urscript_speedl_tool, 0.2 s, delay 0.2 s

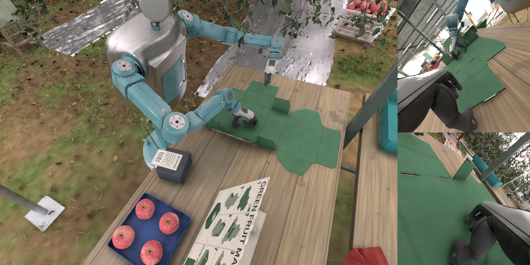R 178 811 682, -1 100 -5, 99 0 -13, 30, tips 15 16 107, 16 78 107, 6 44 74. L 344 793 985, -5 98 -17, 31 18 94, 30, tips 16 -16 107, 16 -78 108, 6 -44 74. Base. Camera 810, -5 78 63, 100 6 0

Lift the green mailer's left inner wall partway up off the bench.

speedl(in_tool([0.000, 0.000, 0.000, 0.00, 0.00, 0.00]), a=5) # right
rq_move(172) # right
set_thumb([0.000, 0.000, 0.000]) # right
set_index([0.000, 0.000, 0.000]) # right
set_middle([0.000, 0.000, 0.000]) # right
speedl(in_tool([0.007, -0.032, 0.015, 0.00, 0.00, 0.00]), a=5) # left
rq_move(174) # left
set_thumb([0.000, 0.000, 0.000]) # left
set_index([0.000, 0.000, 0.000]) # left
set_middle([0.000, 0.000, 0.000]) # left
set_base([0.000, 0.000, 0.00])
